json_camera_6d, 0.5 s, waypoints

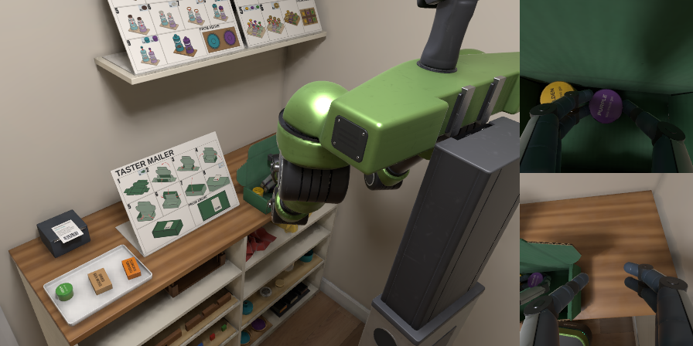R 206 -115 1677, -46 43 78, 70 -36 61, 49, tips 0 -34 146, 12 33 147, -12 33 146. L 43 50 1631, -41 50 76, 69 -37 62, 38, tips 0 29 145, 12 -26 146, -12 -26 147. Base. Camera 1845, 6 -83 -56
{"right": {"position": [0.206, -0.115, 1.677], "rotation": [-0.546, -0.828, 0.131, 0.700, -0.364, 0.615], "gripper": 0.049, "thumb": [0.000, -0.034, 0.146], "index": [0.012, 0.033, 0.147], "middle": [-0.012, 0.033, 0.146]}, "left": {"position": [0.043, 0.050, 1.631], "rotation": [-0.594, -0.781, 0.192, 0.690, -0.372, 0.622], "gripper": 0.038, "thumb": [0.000, 0.029, 0.145], "index": [0.012, -0.026, 0.146], "middle": [-0.012, -0.026, 0.147]}, "base": [0.000, 0.000, 0.000]}

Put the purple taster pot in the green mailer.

{"right": {"position": [0.205, -0.115, 1.677], "rotation": [-0.547, -0.827, 0.131, 0.700, -0.365, 0.613], "gripper": 0.050, "thumb": [0.000, -0.034, 0.146], "index": [0.012, 0.033, 0.147], "middle": [-0.012, 0.033, 0.146]}, "left": {"position": [0.031, 0.056, 1.621], "rotation": [-0.595, -0.781, 0.193, 0.689, -0.371, 0.622], "gripper": 0.053, "thumb": [0.000, 0.035, 0.145], "index": [0.012, -0.034, 0.146], "middle": [-0.012, -0.036, 0.147]}, "base": [0.000, 0.000, 0.000]}
